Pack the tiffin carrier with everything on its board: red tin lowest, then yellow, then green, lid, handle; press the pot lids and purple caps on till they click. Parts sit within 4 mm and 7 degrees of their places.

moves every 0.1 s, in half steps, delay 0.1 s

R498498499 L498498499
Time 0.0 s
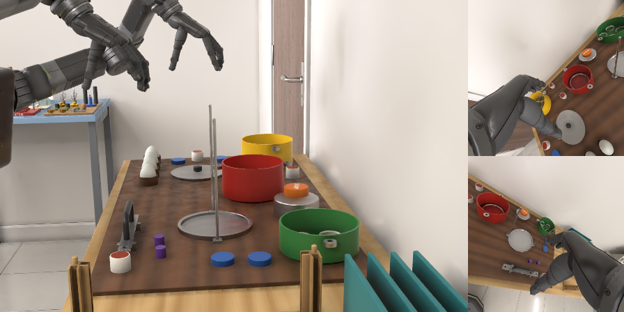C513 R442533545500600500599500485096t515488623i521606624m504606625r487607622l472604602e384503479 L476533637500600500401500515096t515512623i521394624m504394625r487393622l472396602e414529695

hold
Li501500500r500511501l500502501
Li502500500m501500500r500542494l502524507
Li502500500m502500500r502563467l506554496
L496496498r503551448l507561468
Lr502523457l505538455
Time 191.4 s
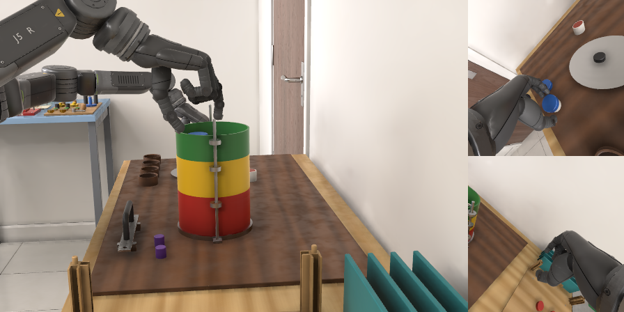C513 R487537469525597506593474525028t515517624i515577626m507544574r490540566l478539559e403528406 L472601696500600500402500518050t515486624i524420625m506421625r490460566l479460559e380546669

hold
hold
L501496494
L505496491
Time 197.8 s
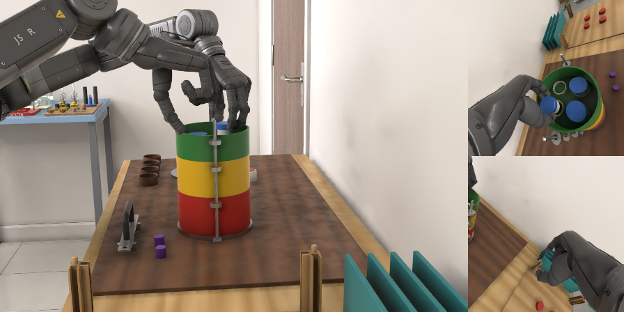C513 R487537468525597507593474525028t515517624i515577626m507544574r490540566l478539559e403528406 L495555560500600500434500575036t515479624i524429625m506428625r490457556l478458551e425521631

hold
hold
L498510499503500499500
L498520499505500498500
L498524499
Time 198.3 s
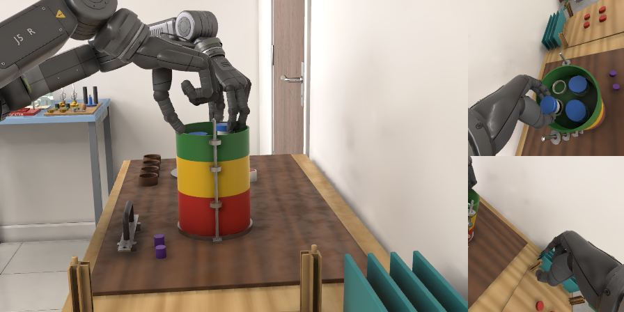C513 R487537468525597507593474525028t515517624i515577626m507544574r490540566l478539559e403528406 L495558559500600503434498575036t515479624i524429625m506428625r490457556l478458551e425521630

L499518502
L498512504
L496504503
L497500501
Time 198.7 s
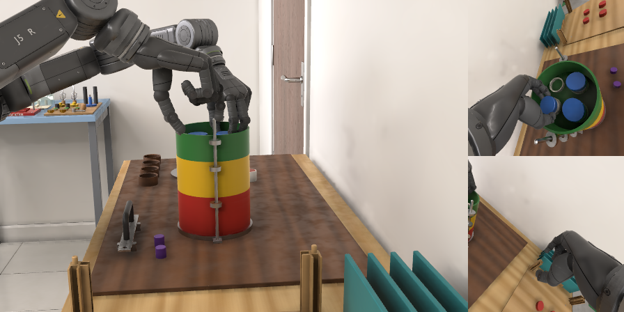C513 R487537468525597507593474525028t515517624i515577626m507544574r490540566l478539559e403528406 L496561559500600503434498575035t515479624i524429625m506428625r490457556l478458551e425523631

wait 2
Lt500492499i500504500m500504499
Lt500499500i500500501m500501500
Lt500501500i500499500m500499500
Lt500501500i500498500m500498500
Lt500501500i500498499m500498500
Lt500501500
L497488501
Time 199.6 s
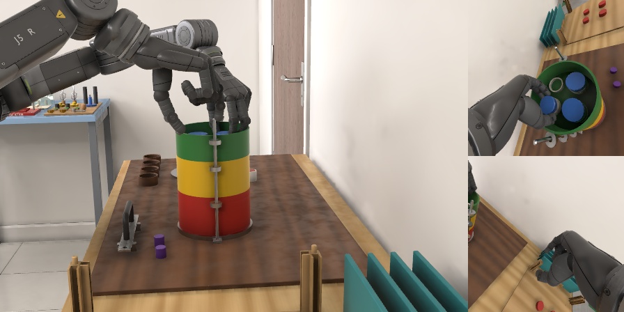C513 R487537468525597507593474525028t515517624i515577626m507544574r490540566l478539559e403528406 L496561559500600503434498575041t515482624i524426625m506425625r490457556l478458551e425523631

L497468501
L497446501i500499500r500502502l500501502
L497428501500496500500r500501504l501502503e496464482
L496414507500490500500r500502507l501502506e491454482
